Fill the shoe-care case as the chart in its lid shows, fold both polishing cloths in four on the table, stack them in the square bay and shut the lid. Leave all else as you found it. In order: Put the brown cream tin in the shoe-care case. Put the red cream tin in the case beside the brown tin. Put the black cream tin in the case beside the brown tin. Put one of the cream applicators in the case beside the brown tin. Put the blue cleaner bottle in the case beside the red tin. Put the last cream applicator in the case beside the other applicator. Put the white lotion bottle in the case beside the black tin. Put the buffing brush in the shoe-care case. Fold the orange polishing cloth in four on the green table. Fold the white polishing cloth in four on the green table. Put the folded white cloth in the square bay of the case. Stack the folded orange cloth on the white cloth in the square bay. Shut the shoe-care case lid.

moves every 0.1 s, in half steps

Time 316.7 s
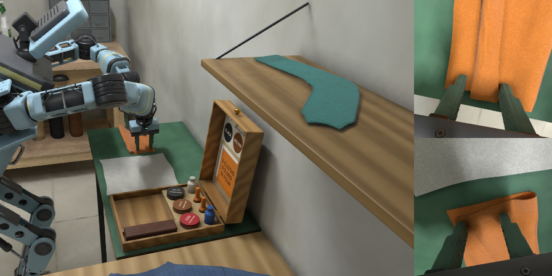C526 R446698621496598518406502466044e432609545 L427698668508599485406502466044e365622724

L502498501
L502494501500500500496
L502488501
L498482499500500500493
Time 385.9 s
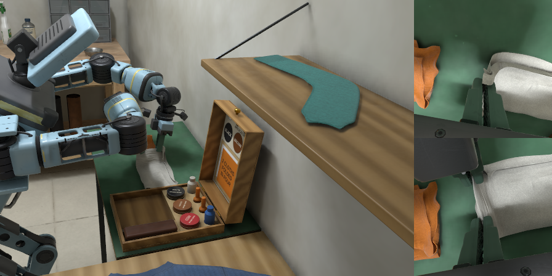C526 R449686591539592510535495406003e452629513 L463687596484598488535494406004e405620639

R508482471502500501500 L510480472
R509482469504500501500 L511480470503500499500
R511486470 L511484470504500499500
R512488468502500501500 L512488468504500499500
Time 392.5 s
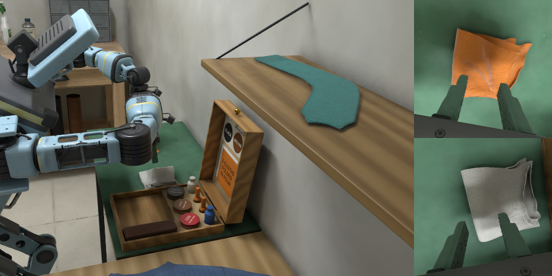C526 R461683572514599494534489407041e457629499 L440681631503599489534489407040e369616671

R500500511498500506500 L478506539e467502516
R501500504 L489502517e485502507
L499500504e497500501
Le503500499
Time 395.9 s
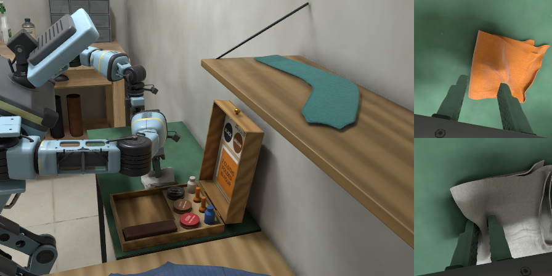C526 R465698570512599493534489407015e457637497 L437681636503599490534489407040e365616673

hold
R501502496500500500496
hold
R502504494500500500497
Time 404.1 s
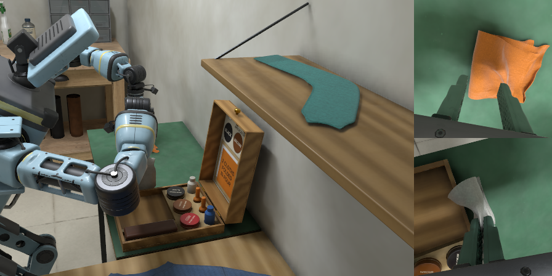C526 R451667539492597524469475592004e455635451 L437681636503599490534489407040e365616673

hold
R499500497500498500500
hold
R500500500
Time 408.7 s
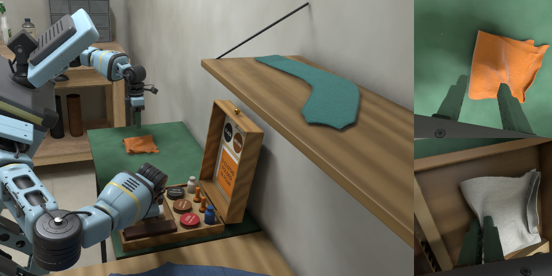C526 R461695506484589543469454583004e430644416 L437681636503599490534489407040e365616673

hold
hold
hold
R503504492494500498510
R504502489491500497522
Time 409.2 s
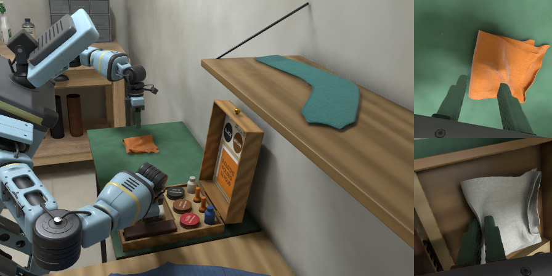C526 R462695506485590542468455584013e430644416 L437681636503599490534489407040e365616673

R505502487488500498500
R508506484488500498500
R507508488
R503506491496500499500
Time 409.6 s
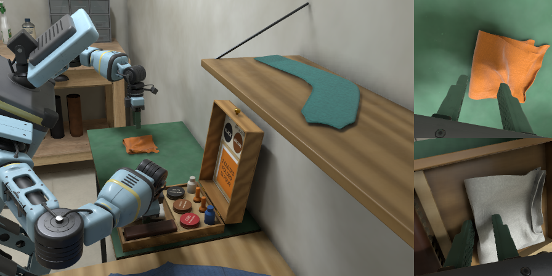C526 R462695504486592537468460586025e431644417 L437681636503599490534489407040e365616673

hold
hold
R503490491496500499500 L501502498500500500506
R507470486494500498503 L501504498
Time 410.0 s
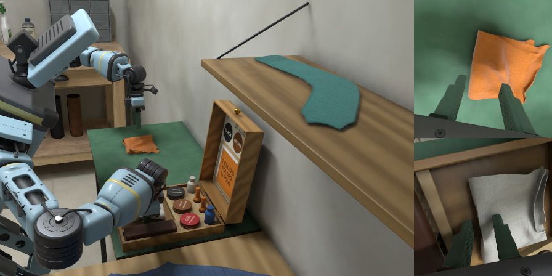C526 R463693502486593535468462587026e431643417 L437682636503599490534489407046e365616673

R514440486494502494500 L500508500
R518420485493502489500 L500512500
R524406492490504481500 L500512500
R530402500487506476506e519470513 L500512500
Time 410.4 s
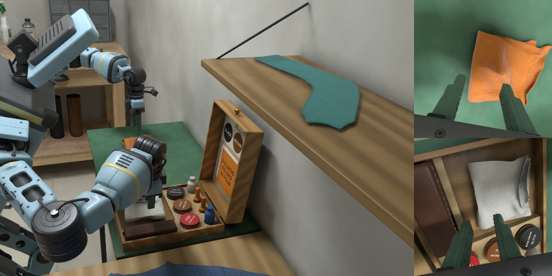C526 R467675500498596530466471590034e432639417 L437684636503599490534489407046e365617673

R535404508489506473500e526468522 L500514500
R539408514490508469500 L500514500
R544418520493506466500 L501512498
R548426526498506465503 L501512498
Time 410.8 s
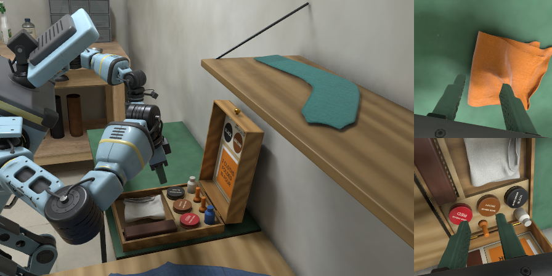C526 R477655504523595523466486593037e438633423 L437687636503599490534489407046e365618673

R552432527500506464500 L500514500
R554436528501504462500 L500512500
R554436528503502463500 L500512500
R554436528503502463500 L501512498503498499500
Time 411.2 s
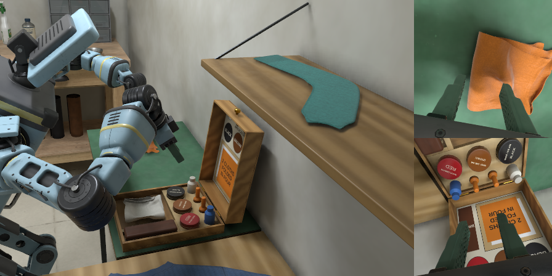C526 R488641510548584523465494594037e443629429 L437690636504599490535489407046e366620673

R552440527502502465500e515482523 L501512498
R544448525503502469503e511480521 L500510500500500500500
R534460519502500477500 L500508500
R521474512501500485500 L502504501
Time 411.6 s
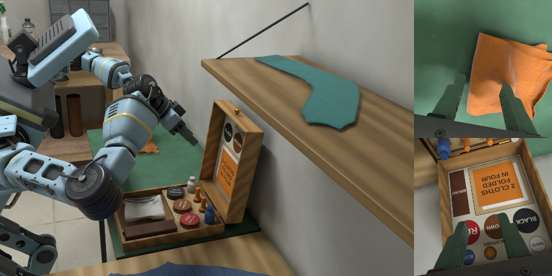C526 R497631515565573524466500594040e446626434 L437692636504599491535490407046e366620673

R511488504501500492500 L500504500
hold
hold
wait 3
L500504500
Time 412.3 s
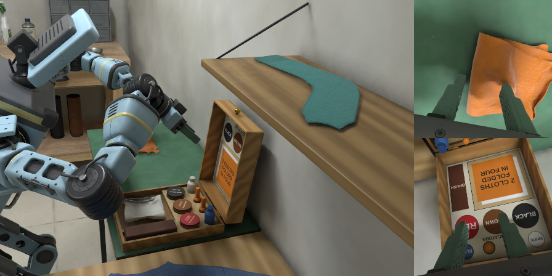C526 R498630515566571524466500594040e446625434 L437692636504599491535490407046e366621673

L500510500
L500518500
L500522500
L500524500
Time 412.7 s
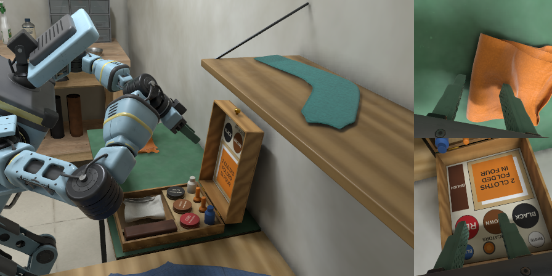C526 R498630515566571524466500594040e446625434 L437695636504599491535490407046e367622673

L500522500
L500518500
L500512500
Le500498500
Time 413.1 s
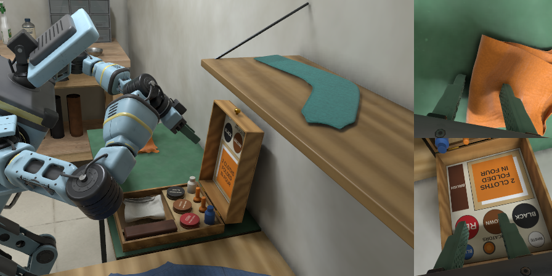C526 R498630515566571524466500594040e446625434 L437699636504599491535490407046e367624673

hold
hold
hold
L499506497497500501494
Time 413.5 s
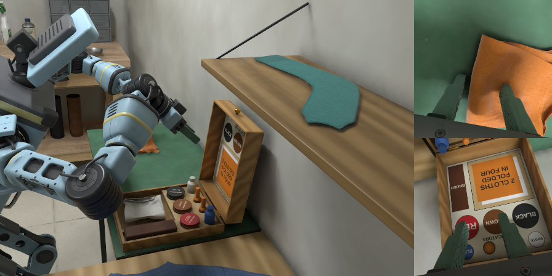C526 R498630515566571524466500594040e446625434 L437699636504600491535490407046e367623673

L500506494
L504506489498500499493
L505506487
L503504486498500499493
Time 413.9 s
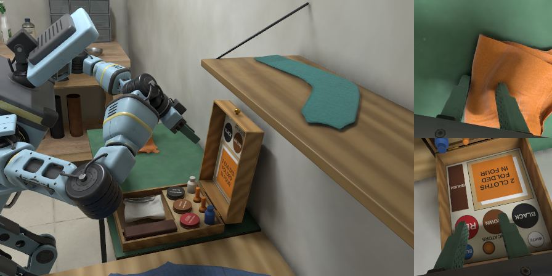C526 R498630515566571524466500594040e446625434 L437699635503600491535491407035e368623672

L503504486
L504504489496500499494
L504504489
L503504491498500499493
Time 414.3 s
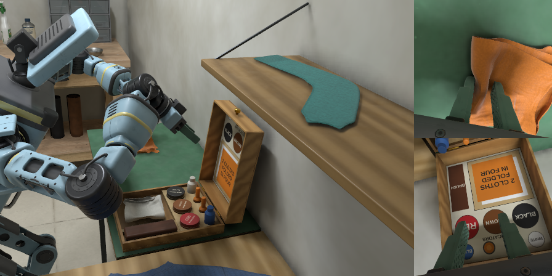C526 R498630515566571524466500594040e446625434 L438699633504599490535490407023e369623672

L503504491
L501504492
hold
hold
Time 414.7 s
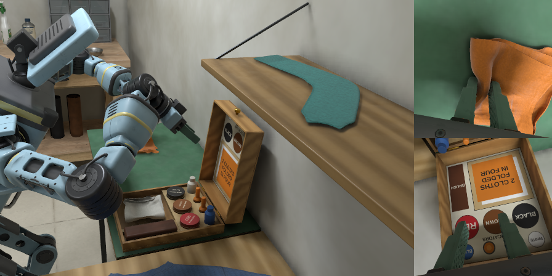C526 R498630515566571524466500594040e446625434 L438699632504599490535489407016e370623672

L501504498
L501504498500502500496
hold
L499504496500500500496
L499506496
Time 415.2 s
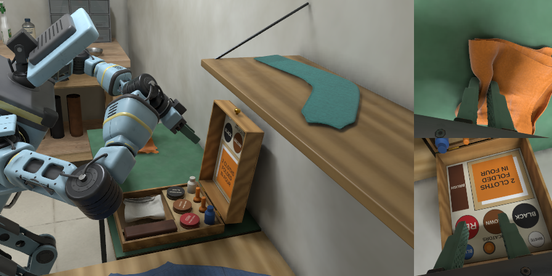C526 R498630515566571524466500594040e446625434 L438699631504599490535489407012e370623672

L501506496499500502497
hold
L501506496500500500497
hold
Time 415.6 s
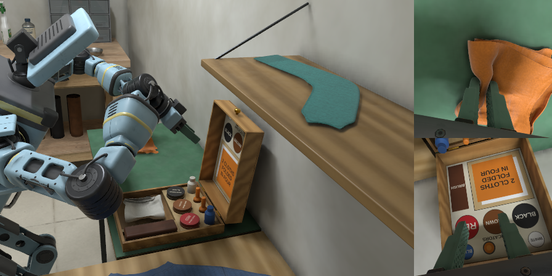C526 R498630515566571524466500594040e446625434 L439699631504599490535490407011e371623671

hold
hold
L499504496500500500497
hold
L501502498
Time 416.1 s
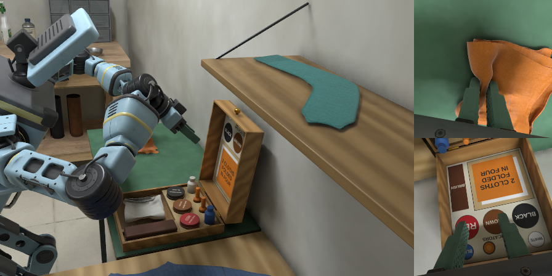C526 R498630515566571524466500594040e446625434 L439699631504599491535490407010e371623671

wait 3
L501500498
L501496498
L501490498
L501484496
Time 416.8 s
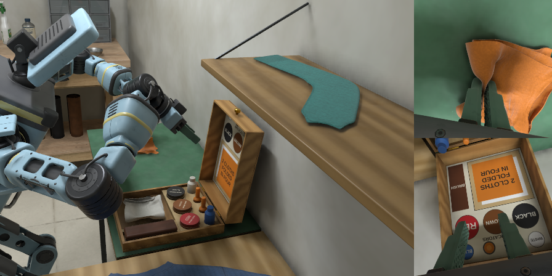C526 R498630515566571524466500594040e446625434 L439698630504599490535490407006e371623671

L502478494498500499497e501484496
L503474492
L502480494
L501492498
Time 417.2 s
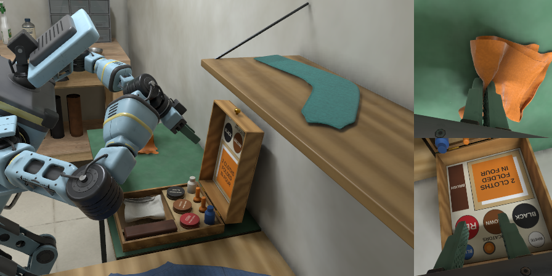C526 R498630515566571524466500594040e446626434 L439693629504599490535489407003e371620671

hold
L500502500500500500505
hold
L500500500
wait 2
L501488496
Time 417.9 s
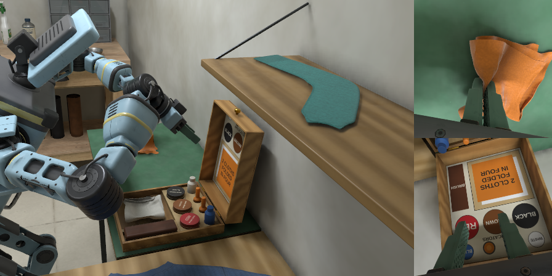C526 R498630515566571524466500594040e446626434 L439693629504599490535489407004e371620671

L502474490498500499500
L502458482496500499500
L504446478496500499500
L504442472494500498500
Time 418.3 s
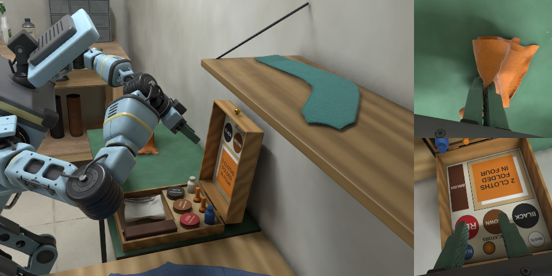C526 R498630515566571524466500594040e446626434 L440685626505599488535487407004e371617670

L507440464492502497500
L504442459490502498500
L504446455488500498500
L503450450489500496500e503478492
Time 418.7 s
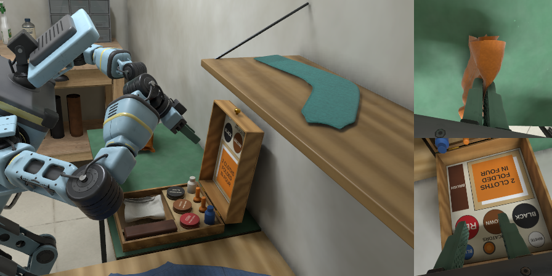C526 R498630515566571524466500594040e446626434 L441673618506598482534481408004e372613669

L505458446489500496500e508480490
L507466439487500495500e513484488
L510476436487500495500e520494486
L512484432487500495500e525498484
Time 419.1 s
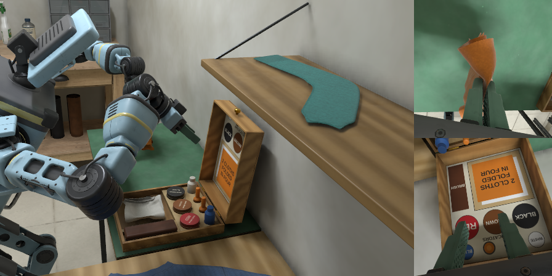C526 R498630515566571524466500594040e446626434 L442665606510596473533472410004e375609666

L513490430487500495500
L512492426487500495500
L512492426487500495500
L514494426488500493500
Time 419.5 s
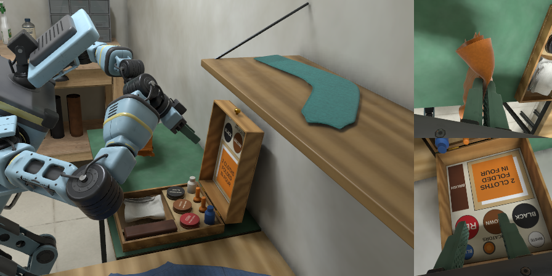C526 R498630515566571524466500594040e447626435 L445662590513593465532462413004e381609661

L514494426488500493500
L512494426489500496500
L514494426489500496500e532494469
L514494426487500495500e531494469
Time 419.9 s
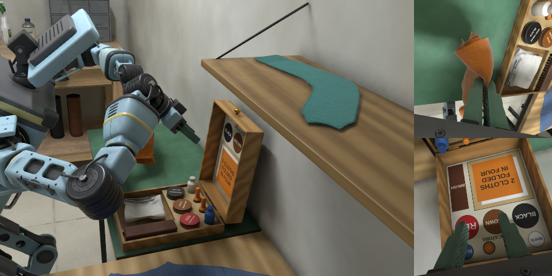C526 R498630515566571524466500594040e446625435 L448661571516588456531453417004e389609655

L513494428487500495500
L513496428487500495500
L514494426489500496500
L515498429489500496500
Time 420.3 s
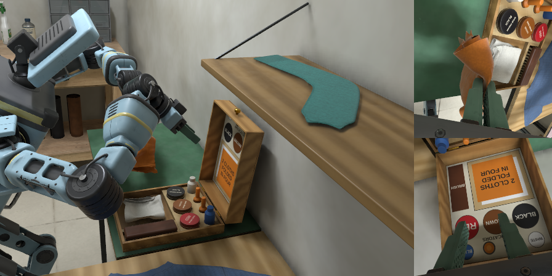C526 R498630515566571524466500594040e446625434 L450660557519584448529445422004e396609647

L516500427491500495500
L517502430491500495500
L517502430491500497500
L519504430492500497500
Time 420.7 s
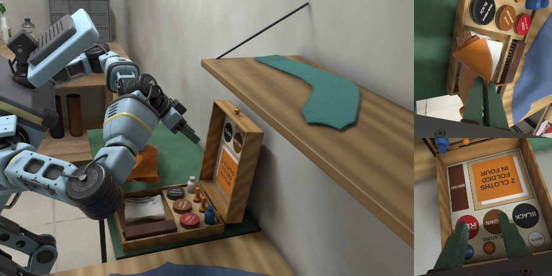C526 R498630515566571524466500594040e446625434 L454660541521579443527439426004e403611638

L519506430492500497500
L519506430492500497500e526502446
L517506430492500497500
L517504430493500495500
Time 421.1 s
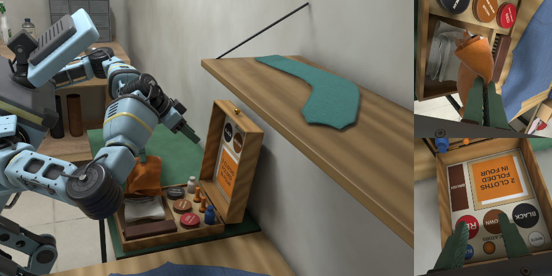C526 R498630515566571524466500594040e446625434 L458661524522575438526434429004e409612625

L519506430493500495500
L519506437494500498500
L515504442494500498500
L511502457
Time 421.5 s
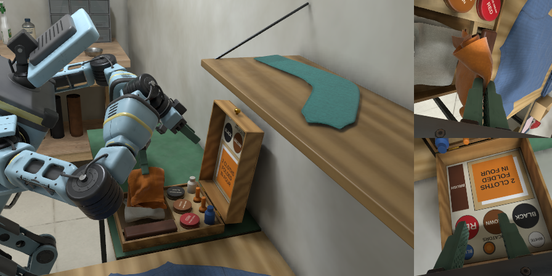C526 R498630515566571524466500594040e446625434 L462662511523573435525431432004e413615613

L508502471496500499500
L503502486
hold
hold
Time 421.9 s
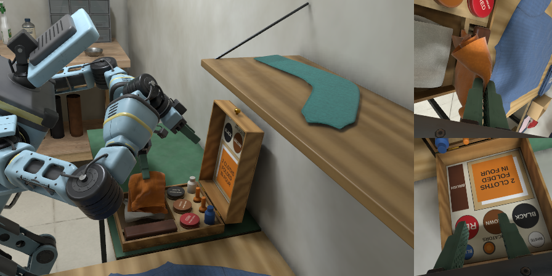C526 R498630515566571524466500594040e446625434 L463663505524571434524430433004e414616610

hold
hold
L502502501
L503508499498500499500
